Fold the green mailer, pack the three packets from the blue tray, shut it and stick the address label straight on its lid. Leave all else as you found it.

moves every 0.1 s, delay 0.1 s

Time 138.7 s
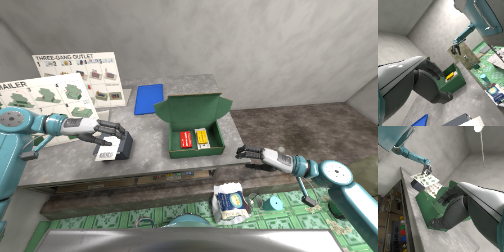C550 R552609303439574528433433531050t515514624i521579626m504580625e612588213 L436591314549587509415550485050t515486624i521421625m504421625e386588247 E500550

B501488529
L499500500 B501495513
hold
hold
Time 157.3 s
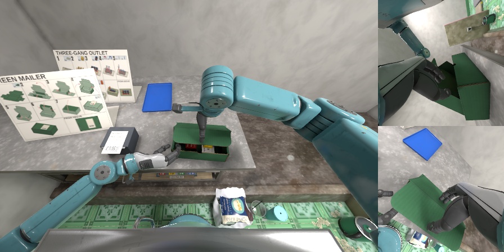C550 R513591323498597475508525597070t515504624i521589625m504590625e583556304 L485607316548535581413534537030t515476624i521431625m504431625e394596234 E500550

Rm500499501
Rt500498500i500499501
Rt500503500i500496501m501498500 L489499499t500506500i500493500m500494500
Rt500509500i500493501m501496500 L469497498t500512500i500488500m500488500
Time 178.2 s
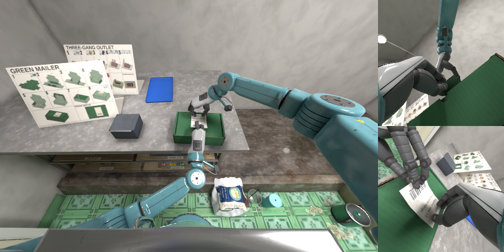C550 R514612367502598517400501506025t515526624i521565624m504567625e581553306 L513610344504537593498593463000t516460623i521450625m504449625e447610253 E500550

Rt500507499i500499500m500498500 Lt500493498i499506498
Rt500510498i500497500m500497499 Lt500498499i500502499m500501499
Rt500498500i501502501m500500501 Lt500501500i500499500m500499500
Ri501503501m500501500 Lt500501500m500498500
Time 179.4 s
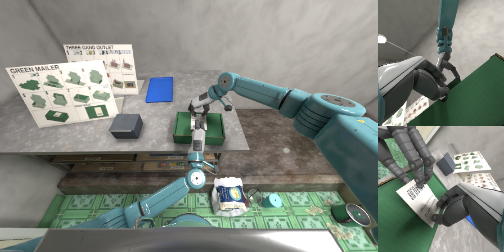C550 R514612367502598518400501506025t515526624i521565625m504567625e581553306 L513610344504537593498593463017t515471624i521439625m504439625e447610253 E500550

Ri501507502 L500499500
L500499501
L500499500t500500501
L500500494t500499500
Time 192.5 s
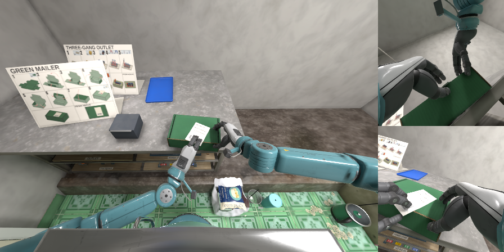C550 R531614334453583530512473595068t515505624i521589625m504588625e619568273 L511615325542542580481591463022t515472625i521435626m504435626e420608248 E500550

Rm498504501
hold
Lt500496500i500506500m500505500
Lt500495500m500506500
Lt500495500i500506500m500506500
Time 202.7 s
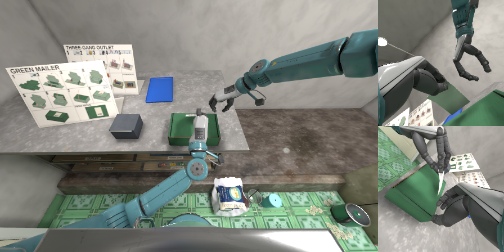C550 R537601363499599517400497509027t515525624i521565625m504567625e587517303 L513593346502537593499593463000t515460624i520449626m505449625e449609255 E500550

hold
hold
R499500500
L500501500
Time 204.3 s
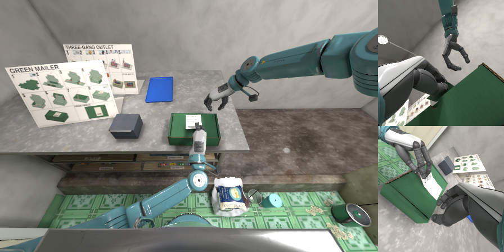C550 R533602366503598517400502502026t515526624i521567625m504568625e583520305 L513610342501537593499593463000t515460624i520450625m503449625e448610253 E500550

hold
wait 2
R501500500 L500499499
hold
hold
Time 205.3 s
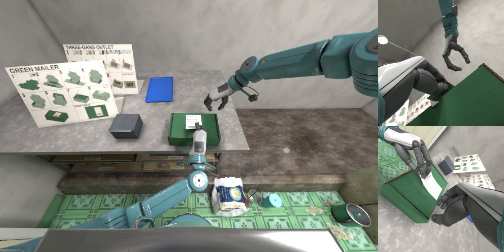C550 R531602366503598517400502502026t515526624i521567625m504568625e582521305 L513610342501537593499593463000t515460624i520450625m503449625e448610253 E500550

R460507498e481513507
R463510497e482515506
R468513498e482517506
R478516499e488519504
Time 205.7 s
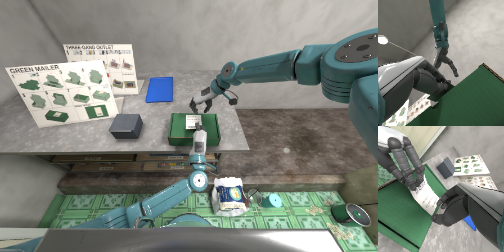C550 R514606365503599517400502502026t515526624i521567625m504568625e575526308 L513610342501537593499593463000t515460624i520450625m503449625e448610253 E500550

R489517500e495518502
R496515500e499516501
R499512500e500513501
R501508500
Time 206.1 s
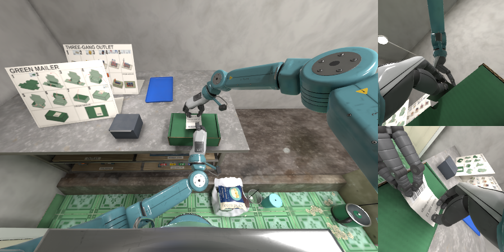C551 R507612365502599517400502502026t515526624i521567625m504568625e571533309 L513610342501537593499593463000t515460624i520450625m503449625e448610253 E500550

Ri500502501
hold
Ri500503502
Ri500504502
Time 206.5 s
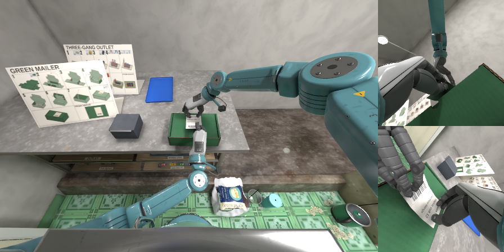C550 R507612365502598517400501502026t515526624i521565624m504568625e571535309 L513610342501537593499593463000t515460624i520450625m503449625e448610253 E500550

hold
Lt500493498i500506498m501502499
R502508500i500506501 Lt500498499i500502499m500501499
Lt500501500i500499500m500499500
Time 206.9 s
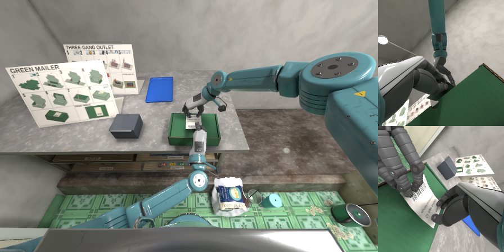C550 R507612365501598517400501502025t515526624i521565625m504568625e572535309 L513610342501537593499593463000t515461624i521450626m504449625e448610253 E500550

Lt500501500i500498500
Ri500507502 Lt500502500i500497500m500498500
Lt500502500i500497500m500497500
Ri501508502 Lt500506500i500493500m500492500
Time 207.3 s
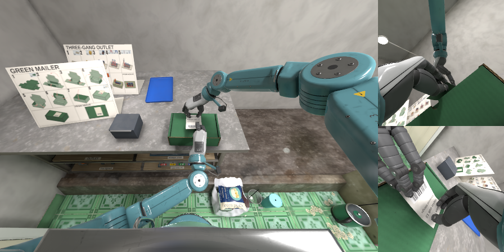C550 R507612365501598517400501502025t515526624i521565625m504568625e572535310 L513610342501537593499593463000t515463624i521448625m503448625e448610253 E500550

Lt500509500i500491500m500491500
Lt501509500
Ri501509502 Lt501508500
hold
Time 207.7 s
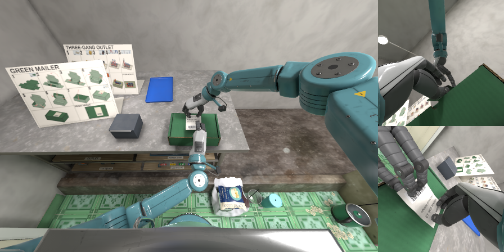C550 R507612365501598517400501502025t515526624i521566625m504568625e572535309 L513609342501537593499593463016t515471624i521439625m503439625e448610253 E500550

Ri500509502 L500500500
Ri500510502 L500499500m501500500
hold
hold
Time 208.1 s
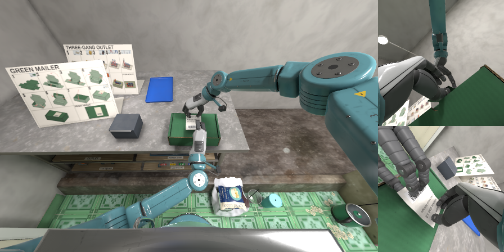C550 R507612365501598517400501502026t515526624i521566625m504568625e572535309 L513609342501537593499593463020t515474624i521438625m504438625e448610253 E500550

Lt500501500
Ri501511502 Lt500500501
hold
L500500498t501499501
L500500496
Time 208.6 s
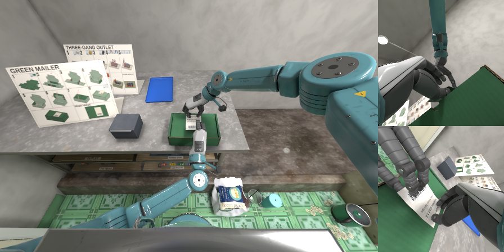C550 R507612365501598517400501502026t515526624i521566625m504568625e572535310 L513609342502537593499593463020t515473625i521438625m504438625e448610253 E500550

Ri500511502 L500500495t501498500
L501499493t501498499
Ri500511502 L499499495t500497499
L499500495t500496499
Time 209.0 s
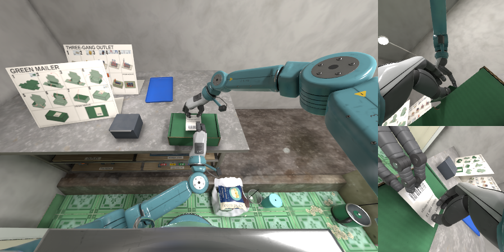C550 R507612365501598517400501502026t515526624i521567625m504568625e572535310 L513609340501537593499593463019t516472625i521438625m504438625e447610252 E500550

L500500495
Ri501512501 L500500495
L500500496
L499501497
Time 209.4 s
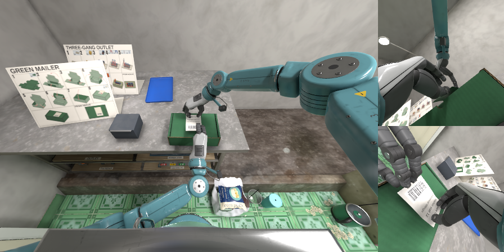C550 R507612365501598517400501502026t515526624i521567625m504568625e572535310 L513608337501537593499593463015t516469624i521438625m504438625e447611250 E500550

hold
Ri500511502
L500500501
hold
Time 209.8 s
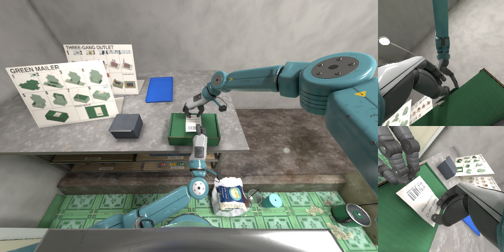C550 R507612365501598517400501502026t515526624i521568625m504568625e572535310 L513608336501537593499593463015t516468624i521438625m504438625e447611249 E500550

hold
hold
Ri501511503
hold
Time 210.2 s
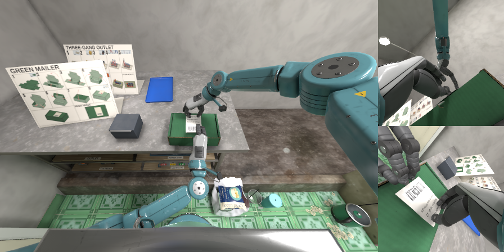C550 R507612365501598517400501502026t515526624i521568625m504568625e572535310 L513608336501537593499593463015t516468624i521438625m504438625e447611249 E500550

hold
R500508500500500500500 L492504494495512501500e469501498
R500508500500500501500 L485507487491525503500
R500508499500500501500 L481508482490531504500
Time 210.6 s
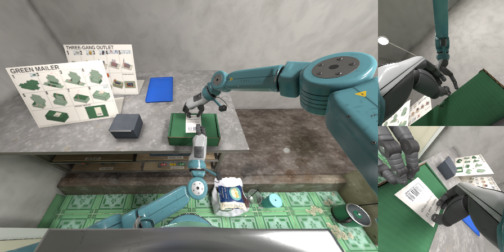C550 R507612365501598517400500502026t515526624i521567626m504568625e572535309 L512609335507540592496592460015t516468624i521438625m504438625e442611249 E500550

R500508499500500501500i500511501 L483508483490531504500
L485509484489530504500
L485512487490527503500
Ri500509501 L490521494494517502500
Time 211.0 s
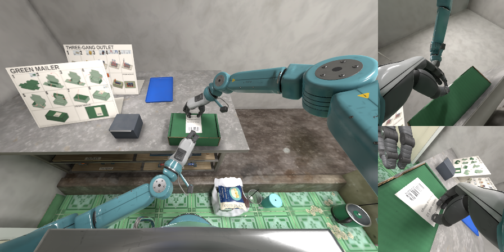C550 R508612365498598518400497503026t515527624i521569626m504568625e574536309 L507613327541554573471584454015t516468624i521438625m504438625e414606250 E500550

R499507498 L496528502497507501500
R499508492 L500526507499502500500
R499508486i501507501 L500520509
R499508481499499499500 L500511506
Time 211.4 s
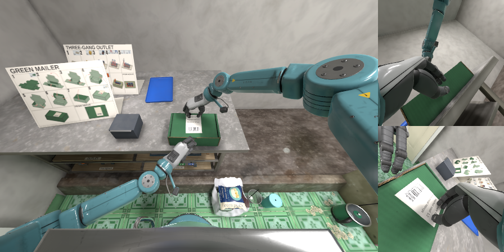C550 R507612364498598518400497503028t514526624i520570626m504568625e574535309 L505623326551559563463581454015t516468624i521438625m504438625e408603250 E500550

R500508479i502503500
R501508479i502501500
R501508479i502499500 L500500502
R501507480t501503499i501495499
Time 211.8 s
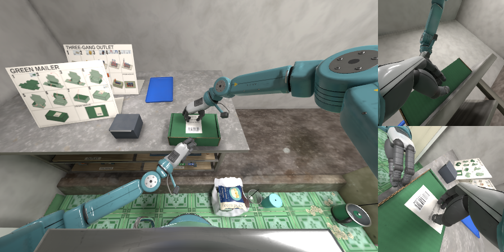C550 R507612358497598518400497503030t514527624i520574626m504568625e578531308 L505625327551559563463581455015t516468624i521438625m505439625e410604250 E500550

R502507480t502507499i500491499m500499500
R502507480t502512497i500489497m500497499 Lm499498501
R502507480t502511497i500490498
R502506481t501506499i500494499m500497500
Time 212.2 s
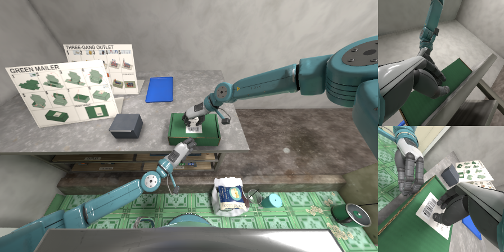C550 R507613350498598518400497502019t515532623i520567625m504567625e580527307 L505625327551559563463581455014t516468624i521438625m505439625e410604250 E500550

R501505482t500498501i500500501m500499501
R501504488t499488503i501507502m500502501
Rt499487503i501510503m500503501
Rt500486503i501510503 Lm499498501
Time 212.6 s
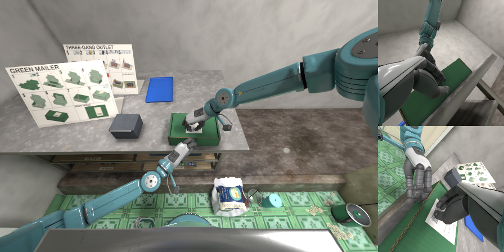C550 R507613344498598518400497502011t515536622i520561623m504565625e580523307 L505625327551559563463581455015t516468624i521438625m504439625e410604250 E500550

Rt500488502i501509502
Rt501489502i501508502
Rt501491501i501508502 Lm500498500
R501504499t501490501i501509501m500502500 L499500501t499503500i500497500m500494500
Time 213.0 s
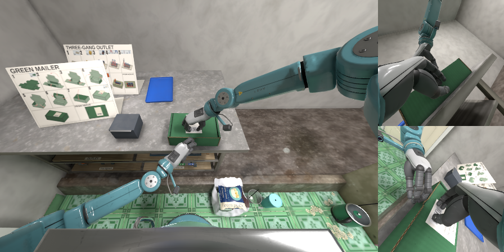C550 R507613343498598518400498502025t514527624i521567625m504567625e580523307 L505625327551559563463581455015t516468624i521438625m504439626e410604251 E500550

R501497499t502485500i501514501m500507500 L499500496t499509500i500491500m500487500
R502486499i501515500 L497499491t499512500i500488500m500484500
R508471501500500498500t501496500i500507500 L486491490m500485499
R518463501500500496500t499504500i499497499 L473482491m500496500
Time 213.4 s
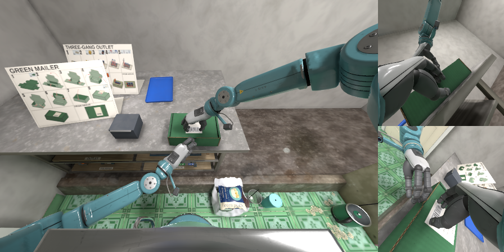C551 R507612343498598517400498502043t516516625i522577626m504571625e580520305 L505625326551559563463581455026t515473624i521433625m504431625e409604249 E500550

R532469502t499507500i499493499 L465478496m500501500
R544479504 L462478500m500504500
R551485505e542502482 L460479506m500503500
R552486505e544509480 L458480510
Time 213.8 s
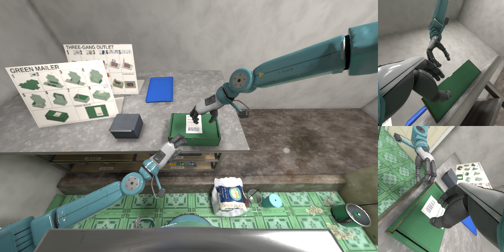C550 R520598344502598518400502502042t515518625i521575625m504574626e590512300 L491617323551559563463581454040t515480624i521426625m504424625e396596246 E500550

R551487505500500499500e544517479 L457480512e470469500
R552487506e539517478 L457480513
R553488506 L457480513
R549488505e526511480 L457481512
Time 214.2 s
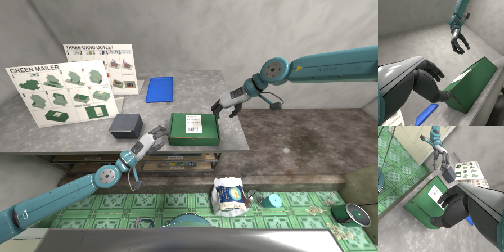C550 R541592346502598518400502502040t515519625i521575625m504574626e608517291 L473608328551559563463581454040t515481624i521426625m504426625e383584245 E500550

R530493503e516508487 L456481512
R511498501e505505497 L459482512
L474489508
L490496503
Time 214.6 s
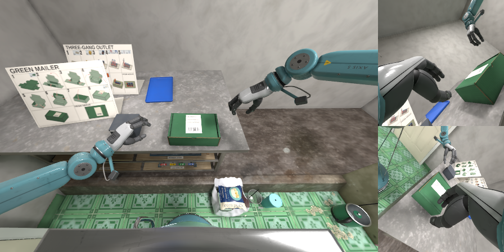C550 R555589347502598518400502502040t515519625i521575625m504574626e615521285 L455600333551559563462581455040t515481624i521426625m504426625e373567245 E500550

hold
hold
hold
hold
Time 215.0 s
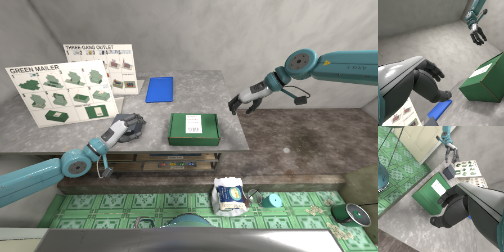C550 R555589347502598517400502502040t515519625i521575625m504574626e615521285 L452599334551559563463581455040t515481624i521426625m504426625e372565245 E500550

hold
L501501500
hold
hold
hold
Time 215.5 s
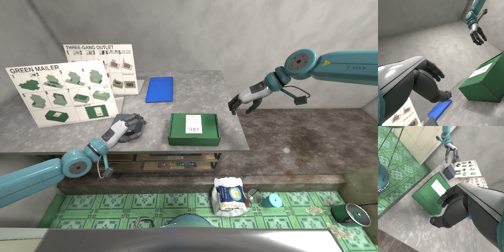C550 R555589347503598517400502502040t515519625i521575625m504574626e615521285 L452599334551559563463581455040t515481624i521426625m504426625e372565245 E500550

hold
hold
hold
hold
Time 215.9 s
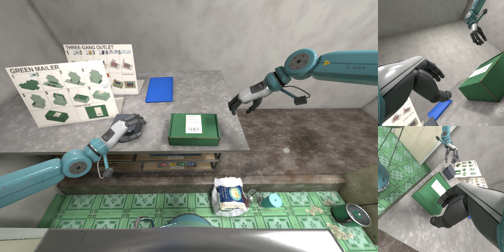C550 R555589347502598517400502502040t515519625i521575625m504574626e615521285 L452599334551559563463581455040t515481624i521426625m504426625e372565245 E500550

hold
hold
hold
hold
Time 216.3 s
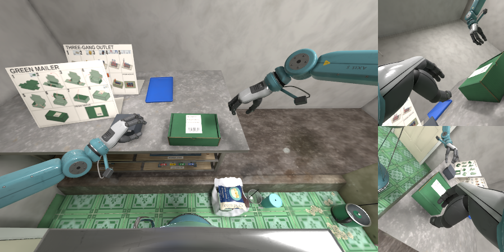C550 R555589347502598517400502502040t515519625i521575625m504574625e615521285 L452599334551559563463581455040t515481624i521426625m504426625e372565245 E500550

done
